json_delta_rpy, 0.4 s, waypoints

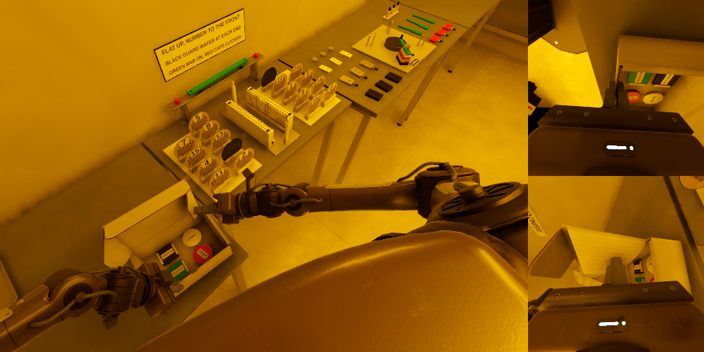R 475 -26 153, 48 81 -33, 6 -41 -91, 0. L 342 104 66, 7 -34 -94, 99 17 1, 3. Base. Camera 115 -34 797, 49 -26 -83, -47 -88 0

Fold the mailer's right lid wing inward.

{"right": {"position": {"x": -6.5, "y": -66.4, "z": 4.4}, "rotation": {"roll": -0.5, "pitch": 0.4, "yaw": 0.4}}, "left": {"position": {"x": -1.8, "y": 0.5, "z": 1.4}, "rotation": {"roll": 0.2, "pitch": 0.5, "yaw": -0.5}, "grip": 0.31}}
